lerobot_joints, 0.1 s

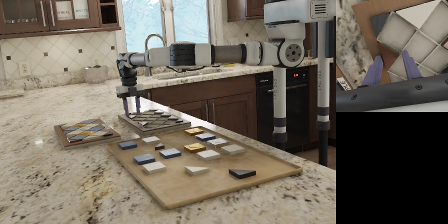R joints 15 94 95 71 84 87 10, 641 -481 37, 0 0 -100, -100 9 0, 40. Torso joints 689. Base. Camera 1201 925 348, -45 -87 -21, -88 48 -9
{"j1.pos": 14.7, "j2.pos": 94.3, "j3.pos": 94.9, "j4.pos": 71.1, "j5.pos": 84.2, "j6.pos": 86.9, "j7.pos": 9.8, "grip.pos": 36, "t1.pos": 688.7, "forward.pos": 0.0, "left.pos": 0.0, "turn_left.pos": 0.0}

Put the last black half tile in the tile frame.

{"j1.pos": 11.9, "j2.pos": 95.9, "j3.pos": 94.2, "j4.pos": 74.5, "j5.pos": 82.9, "j6.pos": 87.7, "j7.pos": -0.2, "grip.pos": 41, "t1.pos": 688.7, "forward.pos": 0.0, "left.pos": 0.0, "turn_left.pos": 0.0}
